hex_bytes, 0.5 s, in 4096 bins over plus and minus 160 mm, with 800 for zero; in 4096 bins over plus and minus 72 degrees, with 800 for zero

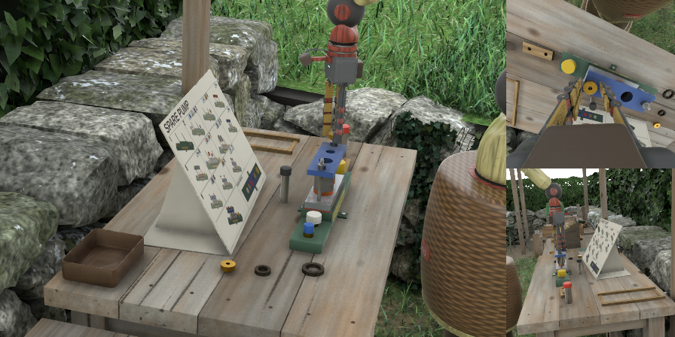R 215 630 1798, 0 100 1, 16 1 -99, 39. Base. Camera 804, 2 38 93, 100 -5 0

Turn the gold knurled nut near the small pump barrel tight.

8007FE8048017F91B4B4E800800800
